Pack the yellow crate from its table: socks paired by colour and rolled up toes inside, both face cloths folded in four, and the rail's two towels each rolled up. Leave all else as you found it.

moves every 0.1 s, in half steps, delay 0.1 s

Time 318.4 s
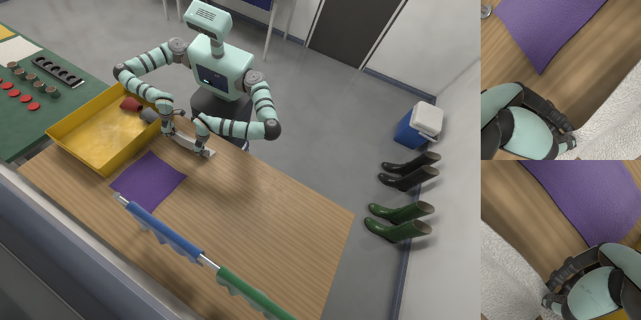C558 R432738431524588542455548425000t516534603i522546604m504548605e375689480 L472738407524588542545452575000t512464603i517453605m502454604e547679399

R485522475512500490500m500490495 L485520475512500492500
R485522475514500490500 L485522475514500492500
R485522475514500492500e516530489 L485522475514500492500
R483520478512500492500 L485520477512500492500
R486520479512500492500 L486520479512500490500
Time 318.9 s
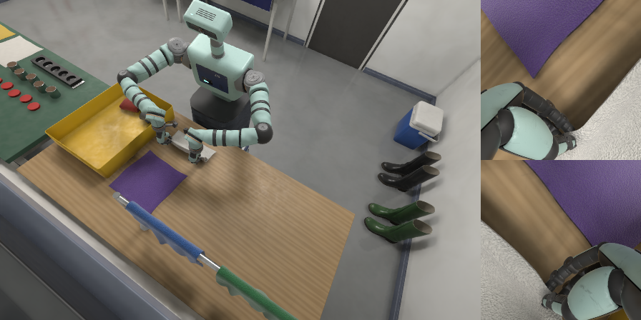C558 R428744425530580552460561431000t516534603i522546604m503548605e378694478 L469744401530580552541440568000t512464603i517453605m502454604e540683398

R486520481512500492500 L486520479512500490500
R486518481512500492500i495484492 L488518480512500492500
R489516482514500492500 L489516484512500492500
R492514486514500492500i496483492 L492514486512500492500
R492512488512500492500 L492512486512500492500
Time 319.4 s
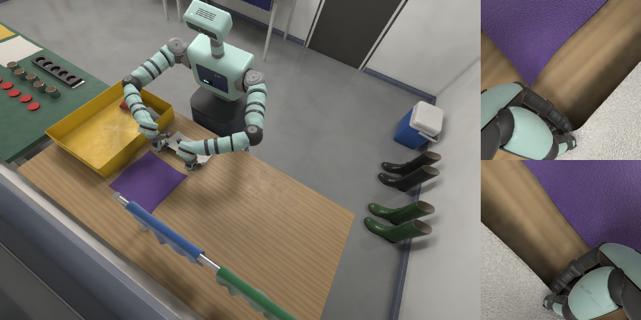C558 R425750419537568564466574442000t514534603i516547604m503547604e385699473 L465750395537568563535427558000t512464603i517453605m502454604e529689399

R491510490510500493500 L493510490512500492500
R494508493509500493500i499482491 L496508493510500493500
R497506497507502496500 L496506495507500494500
R498504499505500496500 L499504496505500496500
R498500501503500497500
